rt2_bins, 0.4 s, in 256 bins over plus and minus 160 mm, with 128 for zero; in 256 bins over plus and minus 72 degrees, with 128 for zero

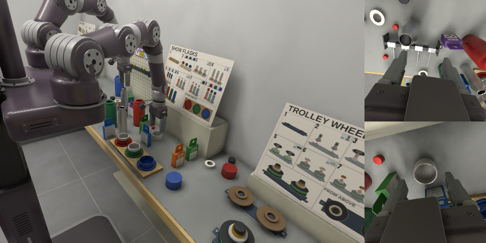R 464 7 74, -1 0 -100, 0 -100 0, 76. L 476 385 204, -1 -2 -100, -2 -100 2, 69. Base. Camera -87 -737 598, 62 63 -46, 75 -66 10

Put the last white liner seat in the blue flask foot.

0 128 128 128 128 128 128 48 140 156 117 128 128 128 67 128 128 128
